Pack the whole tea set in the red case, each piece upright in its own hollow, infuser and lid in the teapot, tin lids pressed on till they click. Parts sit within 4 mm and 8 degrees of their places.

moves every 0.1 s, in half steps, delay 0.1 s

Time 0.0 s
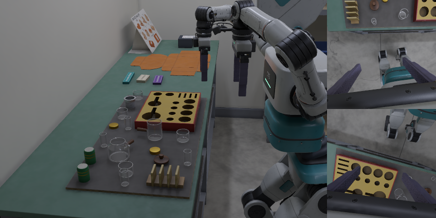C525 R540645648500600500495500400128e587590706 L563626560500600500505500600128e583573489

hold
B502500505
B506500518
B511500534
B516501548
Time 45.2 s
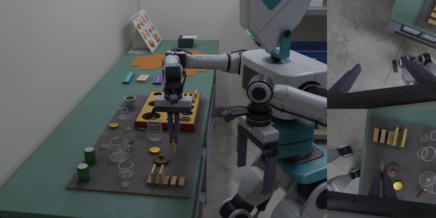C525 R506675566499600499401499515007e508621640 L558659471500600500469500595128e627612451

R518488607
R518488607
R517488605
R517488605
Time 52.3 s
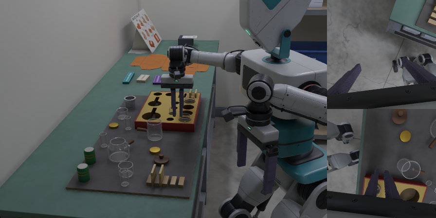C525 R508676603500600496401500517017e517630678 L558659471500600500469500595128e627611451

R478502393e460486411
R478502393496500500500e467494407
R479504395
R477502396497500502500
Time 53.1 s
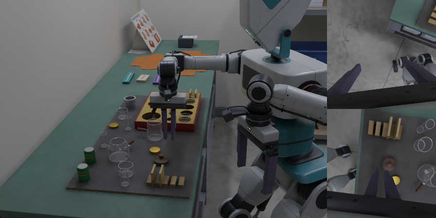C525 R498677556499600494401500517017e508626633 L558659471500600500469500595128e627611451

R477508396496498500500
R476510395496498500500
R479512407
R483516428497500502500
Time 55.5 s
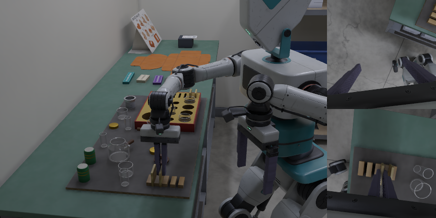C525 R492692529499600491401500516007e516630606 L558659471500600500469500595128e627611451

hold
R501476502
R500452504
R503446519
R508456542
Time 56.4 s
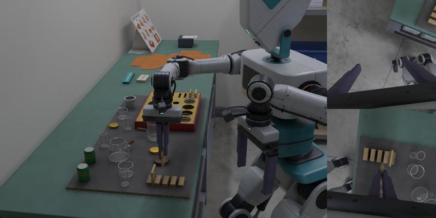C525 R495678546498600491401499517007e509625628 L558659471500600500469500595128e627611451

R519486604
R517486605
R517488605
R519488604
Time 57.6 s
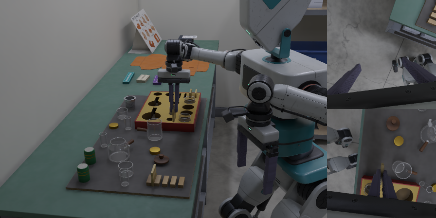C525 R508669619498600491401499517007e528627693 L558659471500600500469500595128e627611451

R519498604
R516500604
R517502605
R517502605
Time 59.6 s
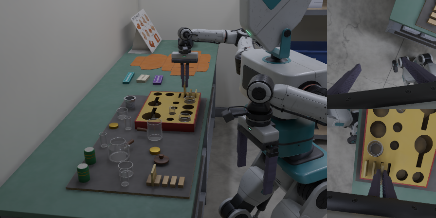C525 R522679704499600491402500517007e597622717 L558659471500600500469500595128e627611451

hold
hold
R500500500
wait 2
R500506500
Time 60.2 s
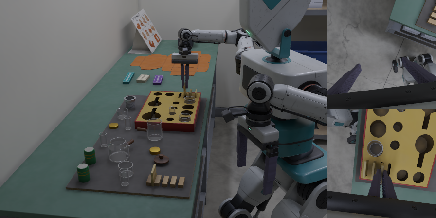C525 R522680704499600491402500517007e597622717 L558659471500600500469500595128e627611451

R498512501
R498514501
R500518500
R500530500
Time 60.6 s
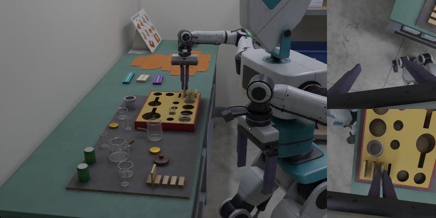C525 R522684704499600491402501517007e597622717 L558659471500600500469500595128e627611451

R500538500
R500530500
R500516500
R500506500
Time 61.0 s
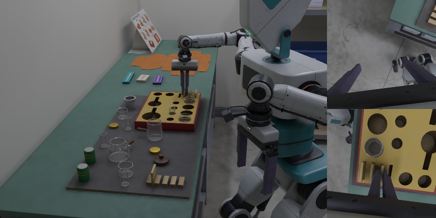C525 R522689704499600491402500517007e598622717 L558659471500600500469500595128e627611451

hold
hold
R500504500500500500507
hold
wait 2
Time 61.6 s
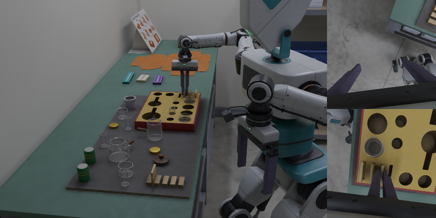C525 R522690704499600491402500517014e598622717 L558659471500600500469500595128e627611451

R502486499
R502462499e503506501
R499450491
R495454473
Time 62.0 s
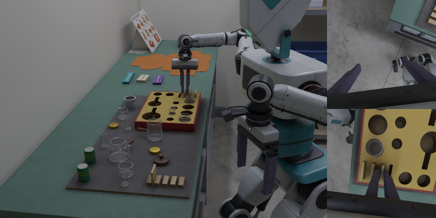C525 R522684704498600491402500517014e598623717 L558659471500600500469500595128e627611451

R489466445
R483478416498500501500
R479488400
R477492396497500499500
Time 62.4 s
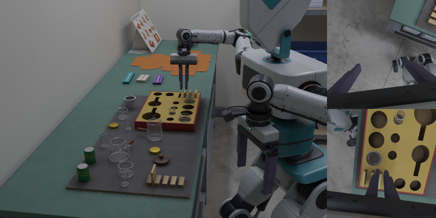C525 R519677686498600491402499517014e589623718 L558659471500600500469500595128e627611451

R479492395497500499503e427514501
R479494395e420518496
R477494396496500500500
R479496395
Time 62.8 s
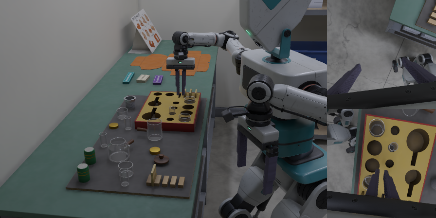C525 R513676663498599490402500518016e571626717 L558659471500600500469500595128e627611451

R479496395
R479496395
R479498395
R477500396497500502500
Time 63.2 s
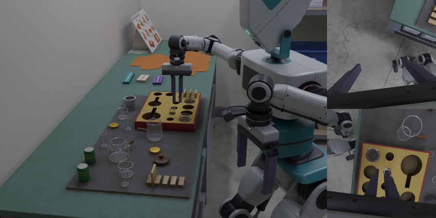C525 R509675642498599489402500517017e547630708 L558659471500600500469500595128e627611451

R479500395e411510438
R479500395496500500500e417502432
R477500396e423506423
R479500395e428508416
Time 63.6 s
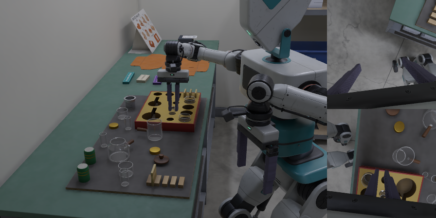C525 R504675619498599488402500518017e527632692 L558659471500600500469500595128e627612451

R479502395
R479504395497500502500
R479502395
R477502396497500502500
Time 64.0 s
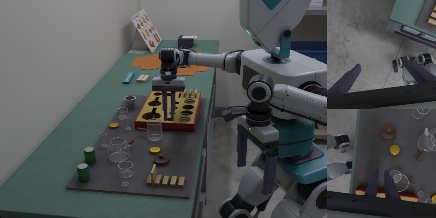C525 R499675592498599487402500518017e514633671 L558659471500600500469500595128e627611451

R477504396
R477504396
R477504396497500502500
R477506396
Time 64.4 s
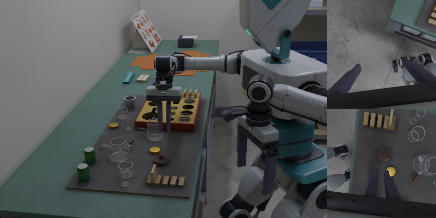C525 R494676572498599486402500518017e508632649 L558659471500600500469500595128e627611451

R477506396496500500500
R477506396
R475508397
R475510397498500504500
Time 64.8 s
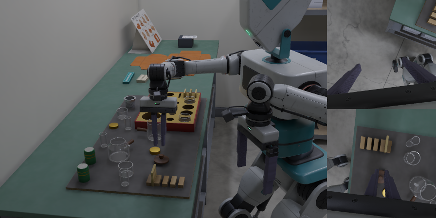C525 R490677548499599485402501518017e509630626 L558659471500600500469500595128e627611451

R477514408495500503500
R481516429
R486512455
hold
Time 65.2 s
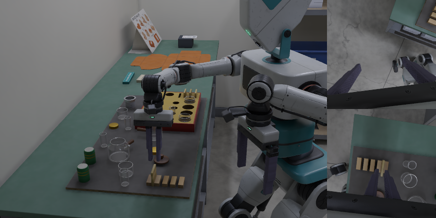C525 R486681530498599484402501518017e514628609 L558659471500600500469500595128e627611451

hold
R497500502
hold
R498510501500498500500
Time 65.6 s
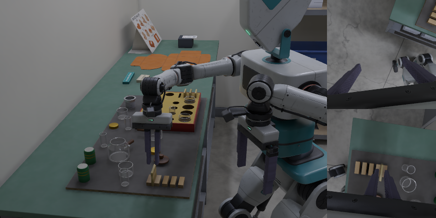C525 R485681529497598483402500518017e514628609 L558659471500600500469500595128e627611451

R499526506500494500500
R500538507500494500500
R499540503
R500534500
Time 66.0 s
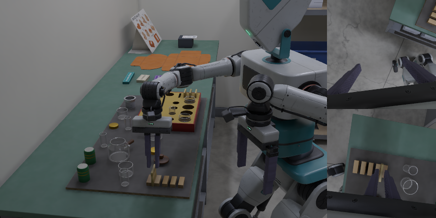C525 R485687530498598483401500514017e514632611 L558659471500600500469500595128e627611451

R500522500
R500512500
R500506500
hold
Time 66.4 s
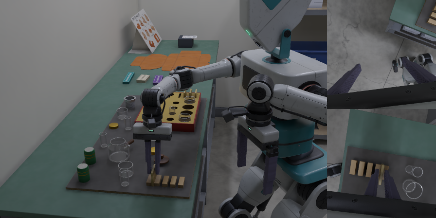C525 R485692530498598483401500514017e514634611 L558659471500600500469500595128e627611451

hold
R500498500500500500490
hold
hold
hold
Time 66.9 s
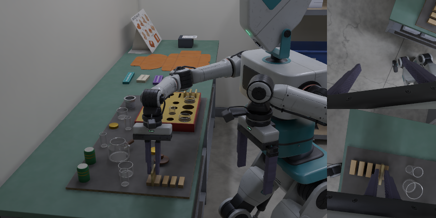C525 R485691530498598483401500514007e514634611 L558659471500600500469500595128e627611451

hold
hold
R500500500500500500497
hold
hold
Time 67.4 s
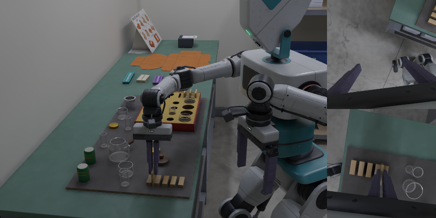C525 R485691530498598483401500514007e514634611 L558659471500600500469500595128e627611451

R501478502
R502454506
R505450527
R508458554
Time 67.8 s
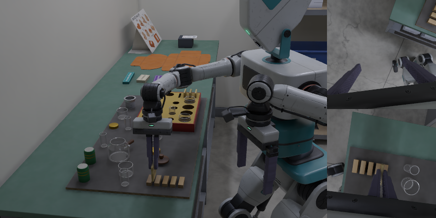C525 R486684532498598483401500514007e512631614 L558659471500600500469500595128e627611451

R511464578
R515468595
R516474601
R518480603
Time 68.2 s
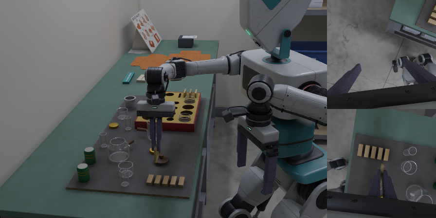C525 R489676555497598482401500514007e508630634 L558659471500600500469500595128e627611451

R519484604
R519486604
R519488604
R518488603502502499500
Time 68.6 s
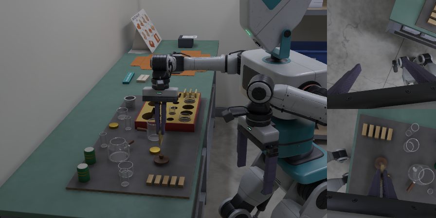C525 R493673575497598482401500515007e509631657 L558659471500600500469500595128e627611451

R516488604
R517488605
R519488604
R519488604
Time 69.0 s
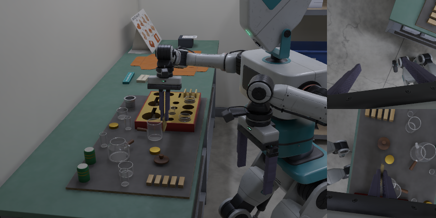C525 R497670598496598482401499516007e517631678 L558659471500600500469500595128e627611451

R517488605
R516490604
R518490603
R519490604
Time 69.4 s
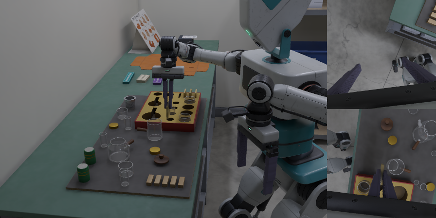C525 R501667624497598482401499515007e531631696 L558659471500600500469500595128e627611451

R517490605
R516492604502502499500
R518498603
R518502603
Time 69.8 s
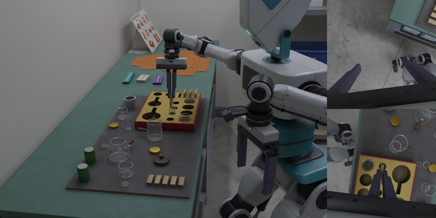C525 R505666644497598482401500516007e551629710 L558659471500600500469500595128e627611451

R518502603
R516504604
R516510604
R518514603e575494514
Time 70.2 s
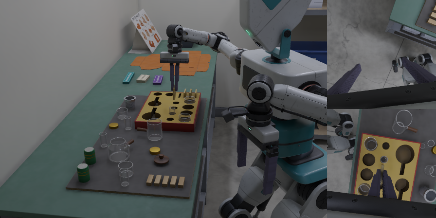C525 R509667668497598482401500516007e572625717 L558659471500600500469500595128e627611451

R518516603
R516518601
R516520601502502499500
R515520599
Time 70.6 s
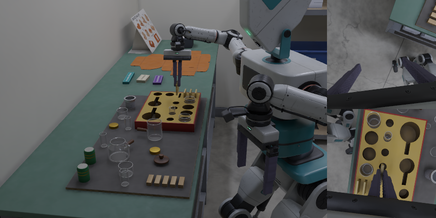C525 R513671690497598482401500517007e586624718 L558659471500600500469500595128e627611451

R514522586
R511524566e523504499
R506522536
R502518511
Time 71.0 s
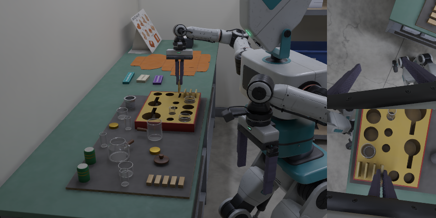C525 R515677705497598482401500517007e591624718 L558659471500600500469500595128e627611451

R500514500
R499512498
R500510500
R500506500
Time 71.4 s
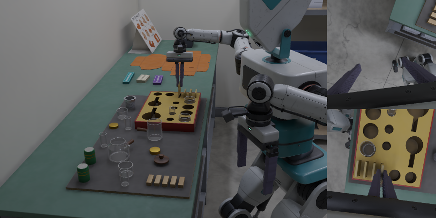C525 R515679705497598483401500517007e592623718 L558659471500600500469500595128e627611451

hold
R500502500
hold
R500500500
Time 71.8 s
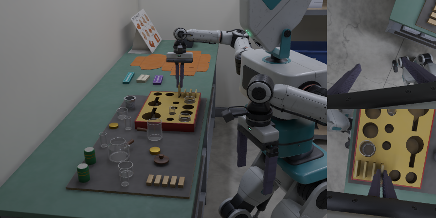C525 R515680705497598483401500517007e592623718 L558659471500600500469500595128e627611451

hold
R500504500
R500510500
R500516500
R500520500
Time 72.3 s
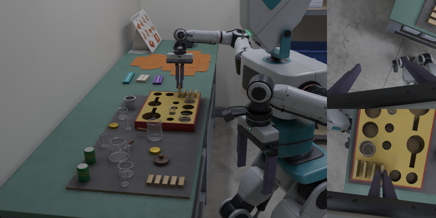C525 R515682705497598483401500517007e592623718 L558659471500600500469500595128e627611451

R500528500
R500536500
R500530500
R500518500
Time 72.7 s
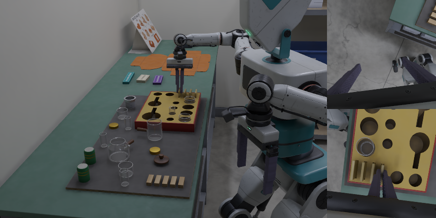C525 R515688705497598483401500517007e592623718 L558659471500600500469500595128e627611451

hold
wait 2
R500504500500500500507
hold
hold
